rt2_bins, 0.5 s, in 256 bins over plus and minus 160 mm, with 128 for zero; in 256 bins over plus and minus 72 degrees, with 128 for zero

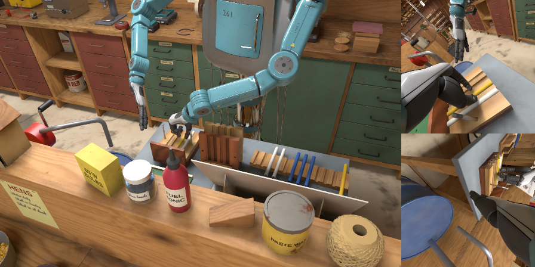R 473 -320 73, 73 -33 -60, 17 94 -31, 28, tips 55 104 74, 27 143 97, 4 150 106. L 438 -47 65, -8 -2 -100, -24 97 0, 6, tips 16 -32 124, 16 -62 126, 7 -43 68. Base. Camera 1099 591 835, -59 -49 -64, -59 80 -6

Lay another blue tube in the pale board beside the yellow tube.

0 128 128 128 128 128 128 181 128 128 128 128 128 128 128 128 128 128 128 138 128 128 128 242 128 127 128 128 128 128 128 128 131 128 128 128
